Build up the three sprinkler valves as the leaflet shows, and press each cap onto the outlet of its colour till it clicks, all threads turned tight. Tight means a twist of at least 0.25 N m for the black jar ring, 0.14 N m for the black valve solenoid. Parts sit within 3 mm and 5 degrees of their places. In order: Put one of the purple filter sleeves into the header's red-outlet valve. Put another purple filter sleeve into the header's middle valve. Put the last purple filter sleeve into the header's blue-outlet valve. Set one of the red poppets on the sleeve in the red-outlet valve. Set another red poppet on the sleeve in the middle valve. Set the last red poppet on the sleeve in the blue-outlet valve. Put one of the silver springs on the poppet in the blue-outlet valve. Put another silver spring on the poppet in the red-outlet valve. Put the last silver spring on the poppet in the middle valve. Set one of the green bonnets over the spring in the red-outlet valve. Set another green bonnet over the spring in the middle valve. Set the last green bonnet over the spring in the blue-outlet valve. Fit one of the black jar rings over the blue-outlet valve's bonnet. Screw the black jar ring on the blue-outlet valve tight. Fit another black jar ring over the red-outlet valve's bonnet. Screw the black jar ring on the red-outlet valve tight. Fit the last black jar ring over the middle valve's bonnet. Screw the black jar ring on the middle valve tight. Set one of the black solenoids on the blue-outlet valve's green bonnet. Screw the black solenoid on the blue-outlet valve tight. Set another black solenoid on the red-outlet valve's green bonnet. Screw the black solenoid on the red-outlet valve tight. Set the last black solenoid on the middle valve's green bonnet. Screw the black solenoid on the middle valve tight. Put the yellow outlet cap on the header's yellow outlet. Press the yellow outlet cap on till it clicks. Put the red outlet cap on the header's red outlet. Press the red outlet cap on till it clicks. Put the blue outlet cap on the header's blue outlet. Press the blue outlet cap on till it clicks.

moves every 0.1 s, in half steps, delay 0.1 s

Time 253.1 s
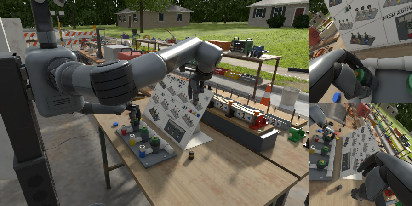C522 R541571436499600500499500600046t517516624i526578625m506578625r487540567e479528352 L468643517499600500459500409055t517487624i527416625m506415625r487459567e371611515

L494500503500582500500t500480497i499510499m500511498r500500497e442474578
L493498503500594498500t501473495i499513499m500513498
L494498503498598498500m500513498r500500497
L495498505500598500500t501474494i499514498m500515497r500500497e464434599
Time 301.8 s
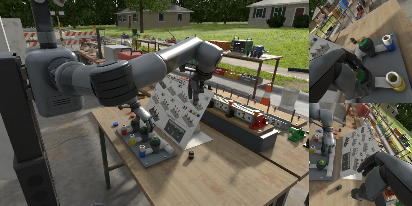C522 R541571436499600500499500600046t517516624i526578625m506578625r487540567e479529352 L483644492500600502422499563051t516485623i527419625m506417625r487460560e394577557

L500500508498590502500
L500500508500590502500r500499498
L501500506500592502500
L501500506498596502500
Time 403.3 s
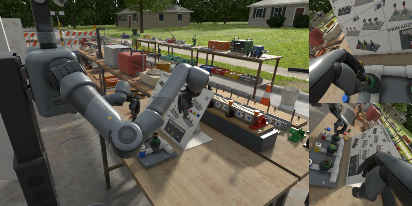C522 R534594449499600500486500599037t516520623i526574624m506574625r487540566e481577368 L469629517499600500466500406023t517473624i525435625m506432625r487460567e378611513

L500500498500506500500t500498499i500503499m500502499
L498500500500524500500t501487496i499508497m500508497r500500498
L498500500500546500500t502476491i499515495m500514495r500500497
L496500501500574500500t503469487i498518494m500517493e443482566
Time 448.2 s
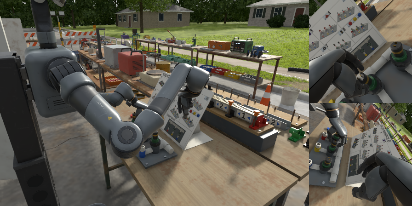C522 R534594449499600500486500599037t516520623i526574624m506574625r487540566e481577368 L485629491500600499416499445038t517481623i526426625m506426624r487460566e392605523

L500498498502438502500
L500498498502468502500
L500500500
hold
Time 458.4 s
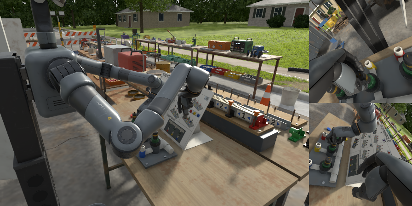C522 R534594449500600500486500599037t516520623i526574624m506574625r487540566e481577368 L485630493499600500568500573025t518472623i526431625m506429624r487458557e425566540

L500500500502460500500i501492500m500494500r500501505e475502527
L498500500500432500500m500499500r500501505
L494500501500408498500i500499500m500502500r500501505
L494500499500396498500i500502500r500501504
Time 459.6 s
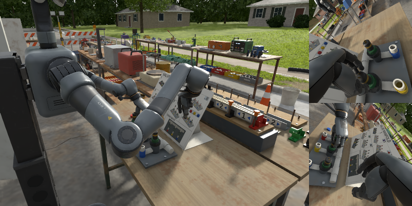C522 R534594450499600500486500599037t516520623i526574624m506574625r487540566e481577368 L484630492498600501406498535037t517480624i526426625m506426625r487460567e389582554

L504500497502390498500
L506500499502390498500
L504500499502392500500
L502500498502404500500
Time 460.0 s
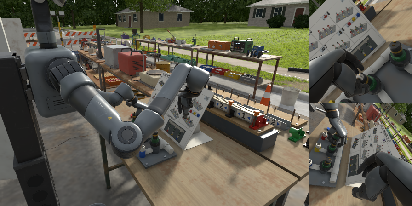C522 R534594449500600500486500599037t516520623i526574624m506574625r487540566e481577368 L485630491499600500416499446037t517480624i526426625m506426625r487460567e393601531

L502500498502424500500
L500500500502452502500
L500500500502480502500
hold
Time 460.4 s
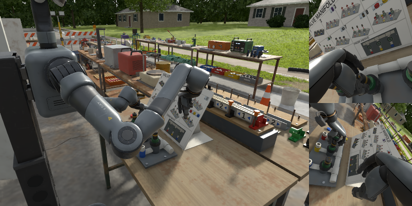C522 R534594449499600500486500599037t516520623i526574624m506574625r487540566e481577368 L485630491499600500442500419037t517480624i526426625m506426625r487460567e398604520

L498500500
hold
hold
L498500498500498500500t500496500i500503500m500503500
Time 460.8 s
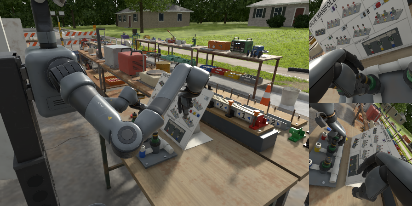C522 R534594449499600500486500599037t516520623i526574624m506574625r487540566e481577368 L485630491499600501442500418037t517480624i526426625m506426625r487460567e398604519

Lt500494500i500505500m500505500
L498500500m500505500
L498500500t499495500i500505500m500505500
Lt499495500i500505500m500505500
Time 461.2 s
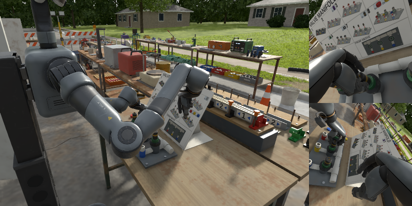C522 R534594449499600500486500599037t516520623i526574624m506574625r487540566e481577368 L485630491499600501443500418026t517474624i526431625m506431625r487460567e398604519

L498500500500502500500t500495500i500505500m500505500
Lt500500499i500505500m500500499e502496508
L500500500500504500500t500497499i500501500m500501499
L500500500500522500500t501485496i500506498m500507497r500500499
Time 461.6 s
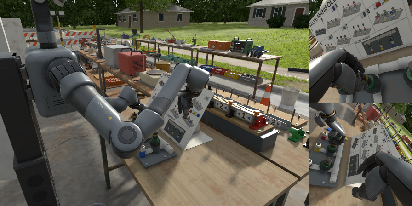C522 R534594449499600500486500599037t516520623i526574624m506574625r487540566e481577368 L485630491499600501441500419023t517473624i525435625m506433624r487460567e398603520

L502500500500546500500t502474491i499511496m500512496r500500497
L500498502500576500500t502475492
L498498502500598500500t502475491m500512496r500500497e459466595
L498498502500606500500t503472490i499511497m500513495r500500497
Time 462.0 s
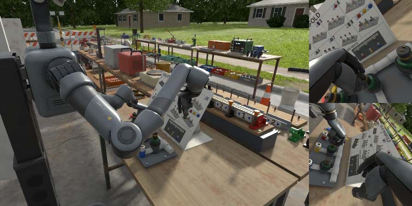C522 R533594449500600500486500599037t516520623i526574624m506574625r487540566e481577368 L484630491499600501408499460019t517471624i525437624m506434624r487460564e391599535

L497498505498610500500t503469488i499513496m500515494r500500497e469438595
L497498505498610500500t503468487r500500497
L499498504498608500500i499514495r500500497
L499498506498606500500
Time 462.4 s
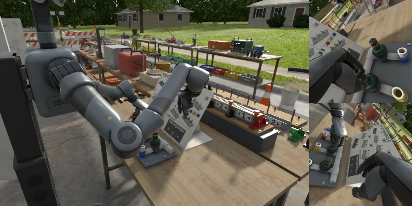C522 R534594449500600500486500599037t516520623i526574624m506574625r487540566e481577368 L483630491499600501405498531018t517470624i525436624m506434624r487460560e388589549

L499500506498602500500r500499498
L501500506500598500500
L503500507500598502500
L505500507498602502500m500516493r500499499
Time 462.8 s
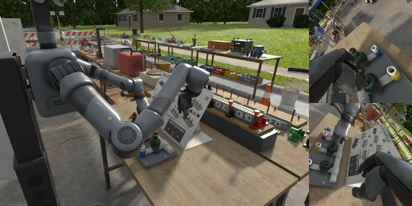C522 R533594449500600500486500599037t516520623i526574624m506574625r487540566e481577368 L483630492500600502461498592018t517469623i525436624m506434624r487459558e400569558

L507500507498606502500
L507498505498608502500
L509500502500608502500r500499499
L509500502500596500500
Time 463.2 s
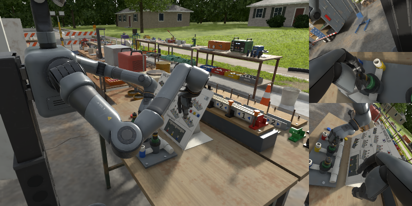C522 R533594449500600500486500599037t516520623i526574624m506574625r487540566e481577368 L484631493499600501540500592018t517469623i525436624m506433624r487458557e418566548

L508498500500572500500
L508498498500544500500
L506498499502518500500
hold
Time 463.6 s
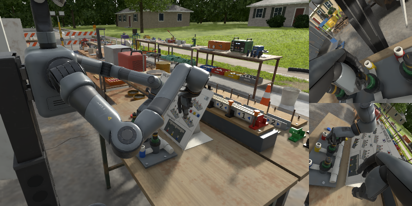C522 R533594450500600500485500599037t516520623i526574624m506574625r487540566e481577368 L484630493499600500570500572018t517469623i525436624m506433624r486457556e426564541

hold
Lt502472489m500516494
Lt500486496i499507498m500508498
Lt500501500i500499500m500501500
Lm500499500
L506500499500498500500t500501500i500499500m500499500
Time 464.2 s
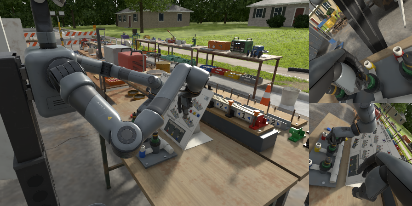C522 R533594449500600500486500599037t516520623i526574624m506574625r487540566e481577368 L484630493499600501570500572022t518471624i525434625m506432625r486457556e426564541

Lt500502500i500499500m500498500
L504500499500494500500t500503500i500498500m500497500
L502500500500478500500t499510500i501492500m500492500r500501504
L500500500502456500500t499508500i501492500r500502506e471506530
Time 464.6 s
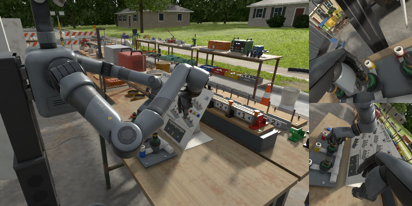C522 R534594449499600500486500599037t516520623i526574624m506574625r487540566e481577368 L485630493499600501564500577029t518474624i526429625m506428625r486458557e425565542

L498500500502426500500m500497500r500502508
L496498499500404498500i500500499m500502500e425510563
L494498499500394498500i500502500r500500504
L494500499500392498500r500500502
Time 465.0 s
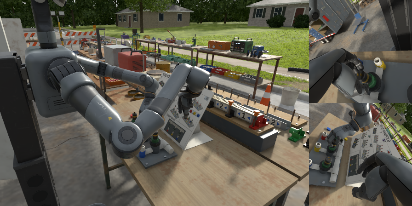C522 R534594449499600500486500599037t516520623i526574624m506574625r487540566e481577368 L484630493499600502502498600038t517480624i526425624m506426625r487460565e410566554

L495502497500396498500e419524536
L499500494500400498500e423544515
L501498496498400498500
L501498496499398496500e441570479
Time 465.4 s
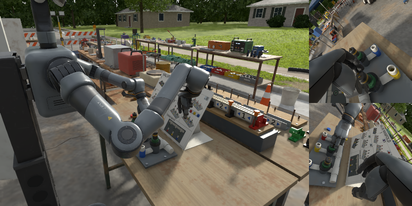C522 R534594449499600500486500599037t516520623i526574624m506574625r487540566e481577368 L484630492498600501431498573038t517480624i526426625m506426625r487460566e394574558

L501500496502396498500
L501500496500392498500
L504500497502390498500
L506500499502390498500
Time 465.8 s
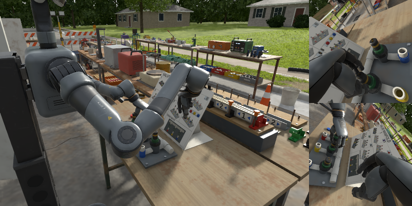C522 R534594449499600500486500599037t516520623i526574624m506574625r487540566e481577368 L484630491499600500400499501038t517480624i526426625m506426625r487460566e388592546

L506500499502392500500
L504500499502392502500
L502500498504406499500e547526416
L500500498504430499500e542508445
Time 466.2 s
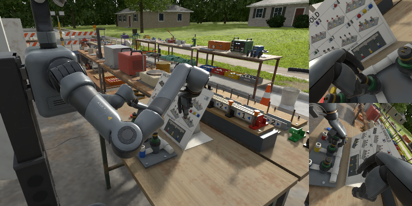C522 R534594449499600500486500599037t516520623i526574624m506574625r487540566e481577368 L485630491500600500428499431038t517480624i526426625m506426625r487460566e396602526

L500500500502458502500
hold
hold
hold
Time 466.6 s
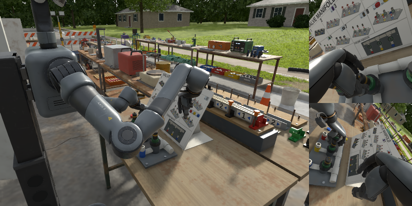C522 R534594449499600500486500599037t516520623i526574624m506574625r487540566e481577368 L485630491499600501442500419038t517480624i526426625m506426625r487460566e399603521

L498500498500500500500t500499500i500502500m500502500
L496500499500498500500t500495500i499506500m500506500
L496500499
Lt500495500i499506500m500506500
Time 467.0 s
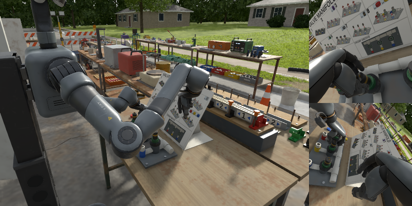C522 R534594449499600500486500599037t516520623i526574624m506574625r487540566e481577368 L485630491499600501443500418030t517477624i526431625m506431625r487460566e399603521

L498500498500502500500t500496500i499506500m500506500
Lt500496500i499506500m500506500
L500500500t500496500i500502500m500501499
L500500498500504500500t500498500
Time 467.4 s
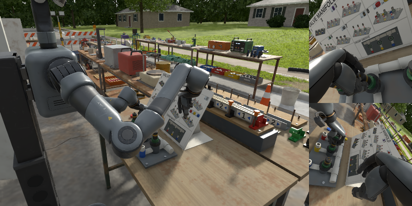C522 R534594450499600500486500599037t516520623i526574624m506574625r487540566e481577368 L485630491499600501442500419023t517473624i525435625m506434626r487460566e399603521

L500500498500524500500t501489497i499508498m500508497r500500499
L502500500500548500500t502478493i499514496m500515495r500500497
L500498502500574500500t504469487i498519493m500519492e470474577
L498498500498596500500i499516494m500517493r500500497
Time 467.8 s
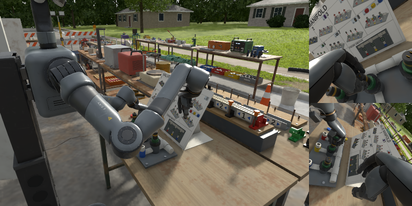C522 R534594449499600500486500599037t516520623i526574624m506574625r487540566e481577368 L484630491499600501417500444019t517472623i525438625m506436625r487460564e394600531

L496498501498606500500t504468487i499517494m500517493r500500497
L496498501500610500500e469436592
L496498503500610500500r500500497
L497498505498608500500
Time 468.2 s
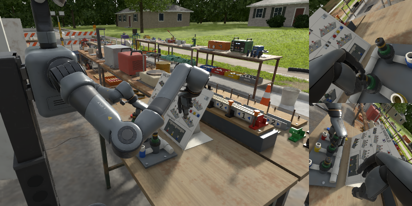C522 R534594449499600500486500599037t516520623i526574624m506574625r487540566e481577368 L484631491499600502403499522018t517471623i525437625m506435625r487460561e389587551

L497498505498604500500t503469487m500518492r500499497
L497500507498600502500
L500500508498598502500
L502500508500598502500r500499498
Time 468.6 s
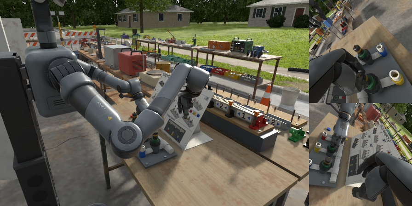C522 R534594449500600500486500599037t516520623i526574624m506574625r487540566e481577368 L483631492500600501446499584018t517471623i525437625m506435625r487459558e398569560

L502498508500602502500
L503498507500606502500
L507498507500608502500
L509498506500608502500
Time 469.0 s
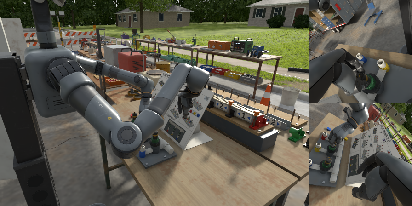C522 R534594449500600500486500599037t516520623i526574624m506574625r487540566e481577368 L484631493500600500521499598018t518471623i525437625m506435625r486458556e414565552

L509498504500596502500
L509498502502572502500t501470488r500499500
L509498502502544502500
L507498503502518500500
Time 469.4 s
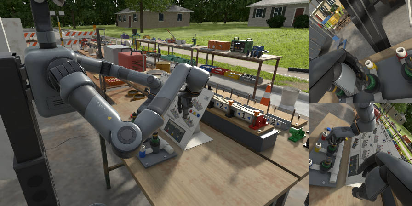C522 R533594449500600500485500599037t516520623i526574624m506574625r487540566e481577368 L484631493499600500570501572018t518470623i525437625m506435625r486457556e426563541

L507498503502504500500
hold
Lt501472489m500517492
Lt500486496i499509497m500509497
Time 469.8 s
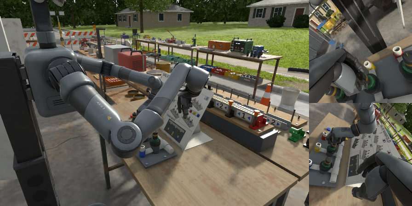C522 R533594449500600500486500599037t516520623i526574624m506574625r487540566e481577368 L484631493499600500571501570018t517470623i525437625m506435625r486457556e426563540

Lt500501500i500499500m500501500
Lm500499500
L506498501502498500500t500502500i500499500m500499500
Lt500502500i500500499m500499500
L502500502500496500500t500504500i500499499m500498499
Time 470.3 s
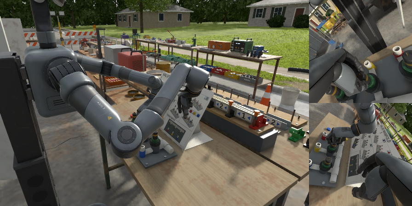C522 R534594449500600500486500599037t516520623i526574624m506574625r487540566e481577368 L485630493499600501571500571024t518472623i525432626m506432626r486457556e427563540

L502500502500484500500t500508500i501493499m500493499r500502504
L500500500500466500500i501492499m500492498r500501505
L498500498500438500500t499505500i501493499m500495499r500501505e458506545
L496500501502412500500i500498500m500499500r500501506
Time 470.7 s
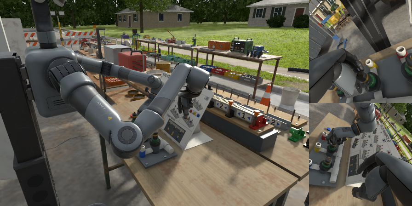C522 R534594449499600500486500599037t516520623i526574624m506574625r487540566e481577368 L485631493500600501556500583038t517479623i526425625m506425624r487458560e422564546

L494500501500396500500i500501500m500502500
L494498499500392498500i500502500r500501504
L496500499500394498500i500502500m500501500
L497500496500398498500e424522529
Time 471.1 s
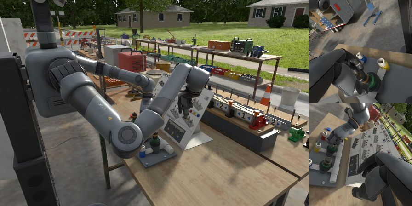C522 R534594450499600500486500599037t516520623i526574624m506574625r487540566e481577368 L484630493500600502482498598039t517480623i526425624m506426624r487460566e404566558

L499500494500402498500r500500501e428548508
L499500494500402498500
L501500496500400498500
L502498498500396498500
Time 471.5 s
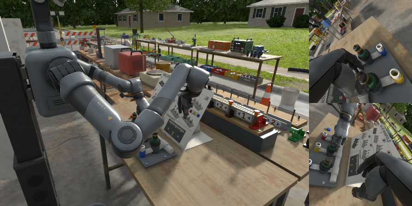C522 R534594449499600500486500599037t516520623i526574624m506574625r487540566e481577368 L484630492499600501420498560038t517481623i526426624m506426624r487460567e391578557

L504500497502392498500
L504500497502390498500
L506500497502390498500
L506500499502390500500
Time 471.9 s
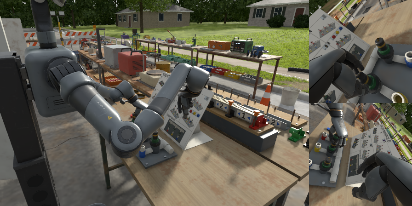C522 R534594449499600500486500599037t516520623i526574624m506574625r487540566e481577368 L484630491499600500401499484038t517481623i526426624m506426624r487460567e390595540

L504500499502398500500
L502500500502418500500e541526425
L500500500502444502500e536506456
L498500500502472502500
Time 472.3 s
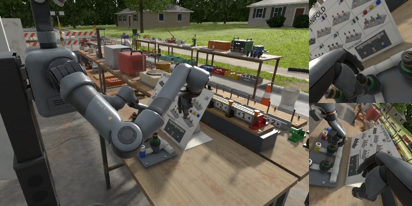C522 R534594449499600500486500599037t516520623i526574624m506574625r487540566e481577368 L485630491499600500434499425038t517481623i526426624m506426624r487460567e399601525

L498500500
hold
hold
L500500498500498500500t500497500i500503500m500504500
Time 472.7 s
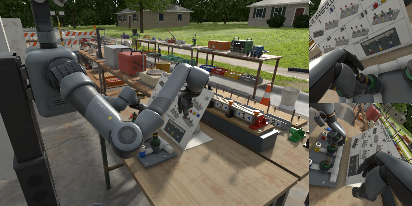C522 R534594449500600500486500599037t516520623i526574624m506574625r487540566e481577368 L485630491499600500439500421038t517481623i526426624m506426624r487460567e399601524

L498502498t500496500i500504500m500505500
Li500504500m500505500
L496500501t500496500i500504500m500505500
Li500504500m500505500
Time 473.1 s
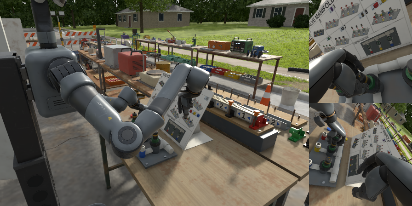C522 R534594449499600500486500599037t516520623i526574624m506574625r487540566e481577368 L485630491499600500440500420030t517477623i526430624m506431625r487460567e399602524

L498500500500502500500t500497500i500504500m500505500
Lt500497500i500504500m500500499
L500500498500504500500t500496500i500504500m500499499
L502500498500520500500i500502500m500499500
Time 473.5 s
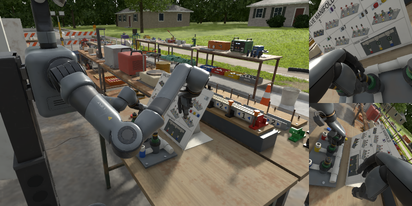C522 R534594449499600500486500599037t516520623i526574624m506574625r487540566e481577368 L484630491499600501439500421024t517474623i525434625m506433624r487460567e399602524

L502498500500540500500t500501500i500501500m500501500e486486543
L500498502500564500500t501489497i500506498m500507498r500500498
L499498504500584500500t502479493i499511496m500512495r500500497
L497500505500592500500t503469488i499514495m500514494e461456585
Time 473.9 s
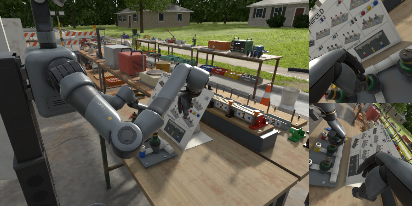C522 R534594449499600500486500599037t516520623i526574624m506574625r487540566e481577368 L485630491499600501419500442022t517473623i525436624m506434624r487460566e396599532

L497498505500592500500r500500497
L497498507498592500500i499513496m500514495r500500497
L500498508498594500500e493428571
L500500510500594500500r500500497e512418563
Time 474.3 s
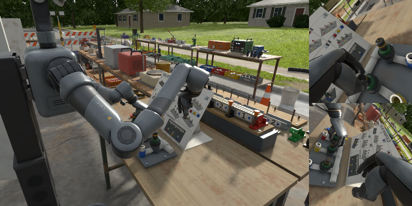C522 R534594449500600500486500599037t516520623i526574624m506574625r487540566e481577368 L484631491499600501402499517018t518470623i525438624m506435624r487459562e390584553

L502500510500594500500
L504500511498592500500
L506500511498588500500t501472489m500515494r500499497
L508500511500574500500
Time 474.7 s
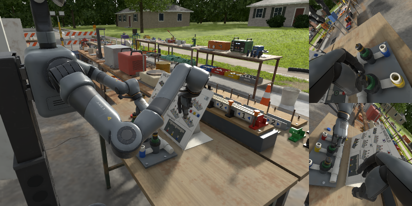C522 R533594449500600500486500599037t516520623i526574624m506574625r487540566e481577368 L483631492500600501436499577018t519470623i525438624m506435624r487459560e398567560

L508500509500552500500
L508500509500528500500
Lt500472489r500499499
L509500506
